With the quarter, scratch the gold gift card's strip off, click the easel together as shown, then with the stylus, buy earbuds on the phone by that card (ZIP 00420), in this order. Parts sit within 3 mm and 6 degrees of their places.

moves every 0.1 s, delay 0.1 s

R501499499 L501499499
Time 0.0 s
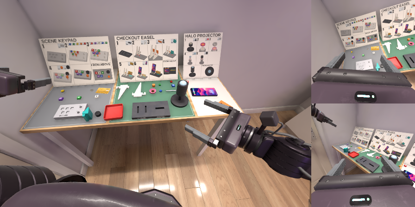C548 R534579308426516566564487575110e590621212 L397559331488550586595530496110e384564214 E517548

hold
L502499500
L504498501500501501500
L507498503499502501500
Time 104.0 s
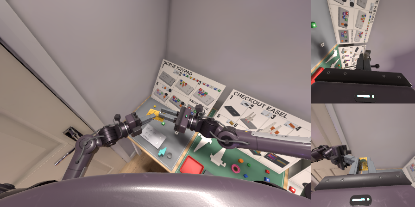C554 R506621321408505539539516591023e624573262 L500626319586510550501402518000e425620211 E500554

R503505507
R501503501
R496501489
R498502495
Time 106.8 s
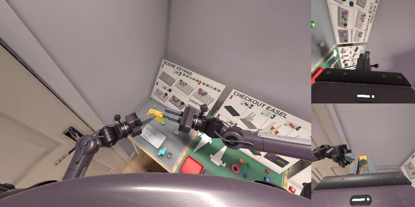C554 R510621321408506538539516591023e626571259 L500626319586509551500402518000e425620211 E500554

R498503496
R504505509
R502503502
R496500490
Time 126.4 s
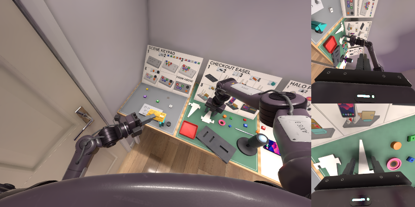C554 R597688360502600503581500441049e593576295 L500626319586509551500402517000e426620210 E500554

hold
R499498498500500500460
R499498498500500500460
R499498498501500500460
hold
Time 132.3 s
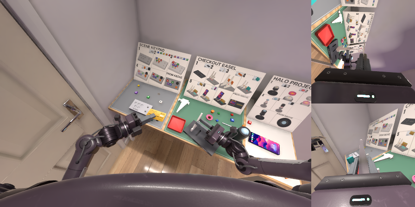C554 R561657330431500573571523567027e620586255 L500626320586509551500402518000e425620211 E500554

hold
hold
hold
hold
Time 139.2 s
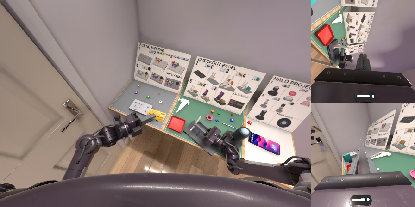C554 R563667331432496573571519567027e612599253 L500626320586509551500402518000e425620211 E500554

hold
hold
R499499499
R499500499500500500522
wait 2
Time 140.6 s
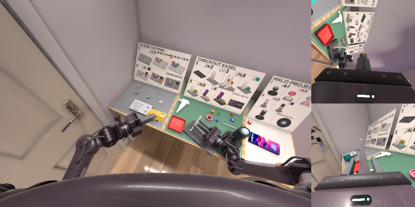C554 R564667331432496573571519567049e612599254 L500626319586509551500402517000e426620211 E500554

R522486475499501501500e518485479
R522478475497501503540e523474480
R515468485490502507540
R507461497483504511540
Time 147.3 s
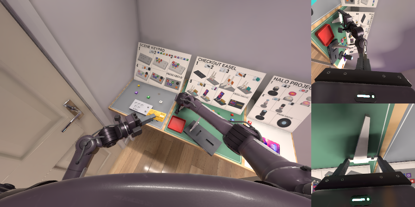C554 R555687386526581553410500544086e577604283 L501626319586509551500402517000e426620210 E500554

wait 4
R499485496500498500500
R498469493499496499500
R496461485498491496500
R494459477497486494500e529495488
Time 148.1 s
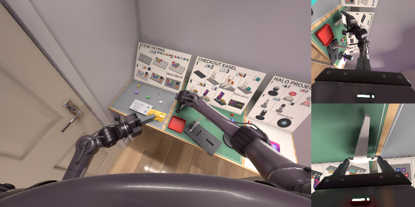C554 R554678384525581553408502540086e581604281 L501626319586509551500402517000e426620210 E500554

R493457471497482493500
R492458469496479491500
R493461468496476489500
R494463467496473488500
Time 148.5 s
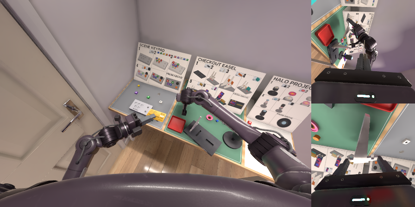C554 R551663373519581556402513516086e594603274 L500626319586509551500402517000e426620210 E500554

R496466465496471487500e520492488
R497469466497470487500
R498474468498469486500
R500478469499469486500
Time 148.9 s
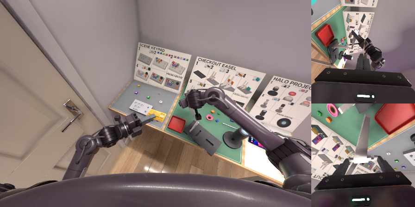C554 R549646357508580559412533467086e604599268 L500626319586509551500402517000e426620211 E500554

R501481470499470486500
R501483471500470485500
R501486473502469485500
R502489474503469486500
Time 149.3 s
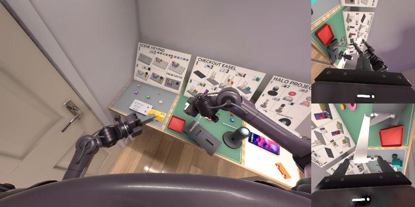C554 R549639346500579561440548436086e615590263 L500626319586509551500402517000e426620211 E500554

R503491475503470486500
R503492476504471485500
R504494478505471485500
R504496478506471486500
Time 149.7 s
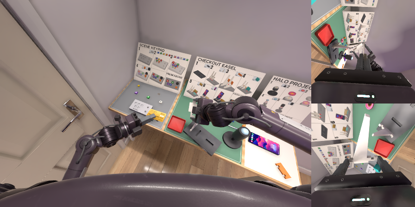C554 R551635334488577562492562422086e626577253 L500626319586509551500402517000e426620211 E500554

R505498479507471486500
R506500481509471485500
R506502482509471485500
R506503482510471485500
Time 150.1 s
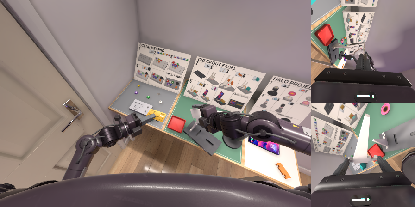C554 R554635326477574563540566436086e632562243 L500626320586509551500402517000e426620211 E500554

R506506484511472485500
R507509486512473484500
R508511488512473484500
R509513488513473485500
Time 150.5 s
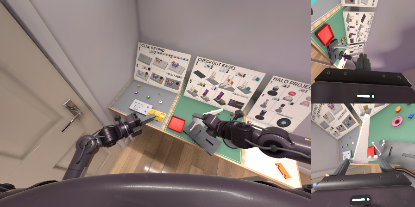C554 R557638319467571563575560472086e633550237 L500626320586509551500402517000e426620211 E500554

R510516490514473485500
R510518493515473485500
R511522496515474485500
R511527498516475485500
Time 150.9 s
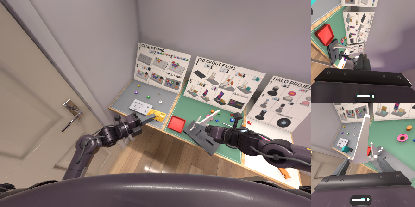C554 R561645316458566562588545513086e633547236 L500626320586509551500402517000e426620211 E500554

R512532503516477486500
R513536507515478487500
R513539511515480488500
R512540513513483489500
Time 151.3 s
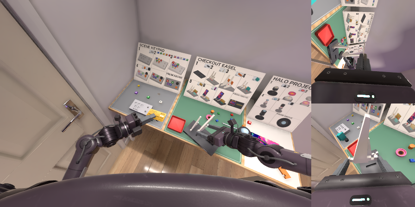C554 R568661319447560560581515556086e632558238 L500626320586509551500402517000e425620211 E500554

R508536509509489492500
R504527505505494496500
R501514501
hold
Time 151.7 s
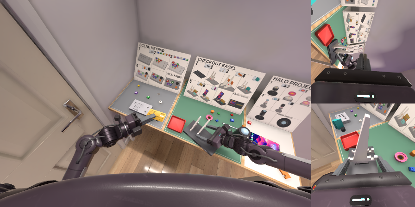C554 R571676322444558559573501569086e629573240 L500626320586509551500402517000e425620211 E500554

R499499499500500499500
hold
hold
hold
hold
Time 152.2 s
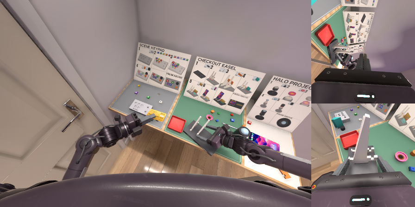C554 R571676322444559559573500569086e629574240 L500626320586509551500402517000e425620211 E500554

hold
hold
R498499499
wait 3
R498499499500500499500
R497500500499499498500
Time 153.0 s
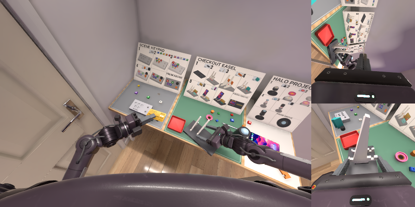C554 R571676322444559559573500569086e629574240 L500626320586509551500402517000e425620211 E500554

hold
hold
R500502499
R500504499
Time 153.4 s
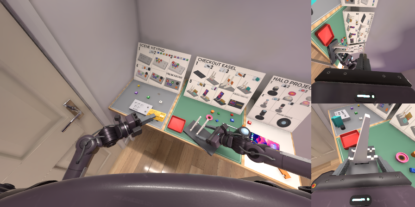C554 R570676323445560558572499569086e629574240 L500626320586509551500402517000e425620211 E500554

R499504498
R499504498
R499506499
R499508499
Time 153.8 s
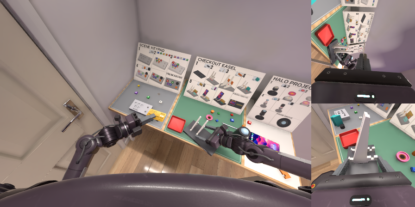C554 R570678323445560558572499569086e628575241 L500626320586509551500402517000e425620211 E500554

R499509499
hold
hold
hold
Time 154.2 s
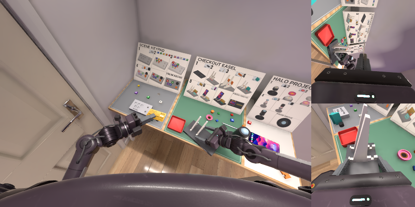C554 R570681323445560558572500569086e628577241 L500626320586509551500402517000e425620211 E500554

hold
hold
R498502499
R498505499
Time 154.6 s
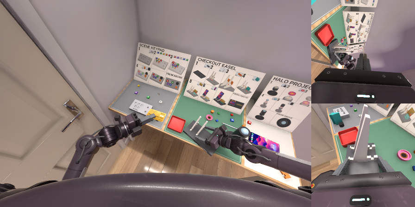C554 R570681323445560558572499569086e628577241 L500626320586509551500402517000e425620211 E500554

R498506499
R498508499
hold
R498508499
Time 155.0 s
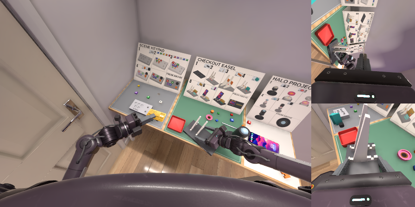C554 R571681324444559559572499569086e627579242 L500626320586509551500401517000e426620212 E500554

hold
hold
R498505499
R498502499
R498500499
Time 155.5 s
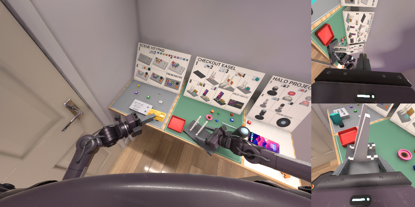C554 R571681323444559559572500569086e627579242 L500626320586509551500402517000e426620212 E500554

R498498499
R498497499
hold
R498497499500500500500
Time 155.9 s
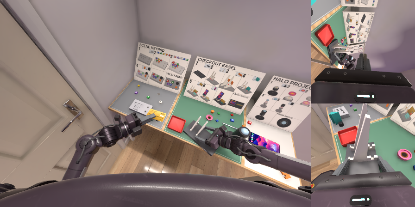C554 R570681322445560558572500569086e627578241 L500626320586509551500402517000e425620211 E500554

hold
hold
R498498499
R498499499500500500519
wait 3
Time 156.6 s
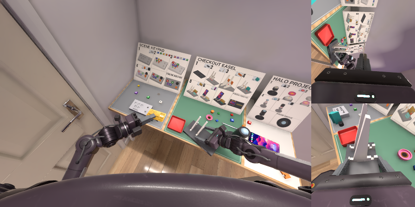C554 R570681323445561557572500569086e627578241 L500626319586509551500402517000e425620211 E500554

hold
hold
R501499498
R507490492
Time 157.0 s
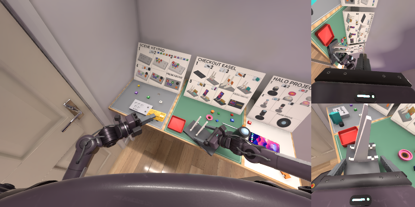C554 R570681323445561558572500569105e628578241 L500626320586509551500402517000e426620211 E500554

R512480485
R515470482
R515464481
R509460483501500501500
